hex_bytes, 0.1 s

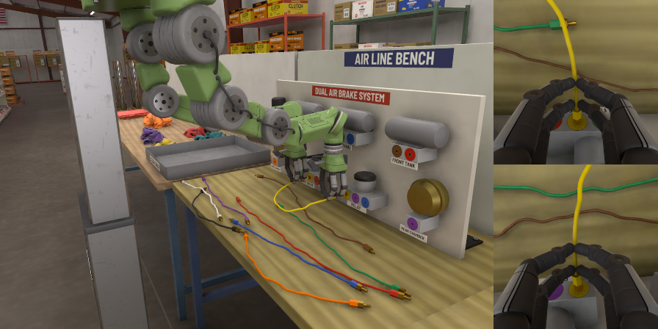R 268 469 1181, 1 100 0, -34 0 94, 0, tips 18 -8 145, 18 6 144, -18 8 145, -18 -8 145. L 174 467 1367, 8 100 3, -40 1 92, 0, tips 18 7 147, 18 -8 148, -18 -8 148, -18 10 148. Base. Camera 1360, -1 28 96, 100 4 0

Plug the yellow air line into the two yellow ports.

80C7EA7D58017FF80DDD98007D680180082F8078008318078007CD80680C7F27C77FF7FC7E3DF780083980A8007BE80A8007C280C80083680C800800800
